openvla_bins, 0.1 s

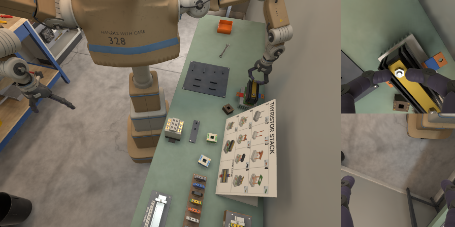R -487 -20 749, 1 52 86, 99 -10 6, 126, tips 0 -74 146, 0 74 147. L 487 -187 1039, 1 51 86, 63 66 -40, 18, tips 0 18 130, 0 -16 131. Base. Camera 918, -1 -52 -86

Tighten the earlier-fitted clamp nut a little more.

128 128 128 128 128 128 255 128 128 128 128 128 128 128 128 127 128 128 128 21 128 123 128 128 132 128 128 128 128
